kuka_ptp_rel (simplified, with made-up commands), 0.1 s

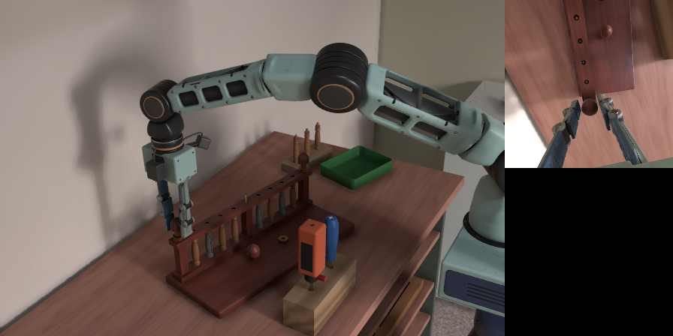R joints -34 58 -30 56 26 73 106, 638 233 161, -1 0 -100, -99 13 1, 37. Torso joints 428. Base. Camera -139 1143 938, 47 -74 -48, -85 -52 -4

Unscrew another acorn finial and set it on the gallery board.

PTP_REL {A1 -0.93, A2 -0.06, A3 -1.71, A4 0.90, A5 1.36, A6 -0.43, A7 9.24}
